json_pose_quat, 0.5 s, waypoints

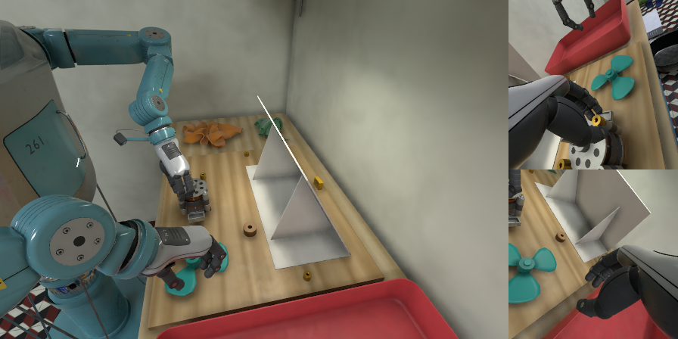R 429 -307 166, 0 0 -100, 92 39 0, 32, tips 15 23 124, 24 70 125, 6 70 126. L 388 -31 112, -1 1 -100, -56 83 1, 21, tips 15 -29 124, 24 -65 126, 6 -64 125. Base. Camera 482 -544 547, 16 79 -60, 98 -20 1
{"right": {"position": [0.429, -0.307, 0.166], "rotation": [0.002, 0.552, 0.834, 0.001], "gripper": 0.032, "thumb": [0.015, 0.023, 0.124], "index": [0.024, 0.070, 0.125], "middle": [0.006, 0.070, 0.126]}, "left": {"position": [0.388, -0.031, 0.112], "rotation": [0.004, 0.292, -0.956, -0.004], "gripper": 0.021, "thumb": [0.015, -0.029, 0.124], "index": [0.024, -0.065, 0.126], "middle": [0.006, -0.064, 0.125]}, "base": [0.000, 0.000, 0.000]}

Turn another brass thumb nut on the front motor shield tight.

{"right": {"position": [0.429, -0.308, 0.166], "thumb": [0.015, 0.024, 0.124]}, "left": {"position": [0.389, -0.032, 0.113], "rotation": [0.000, 0.706, -0.708, 0.000], "thumb": [0.015, -0.028, 0.125]}}
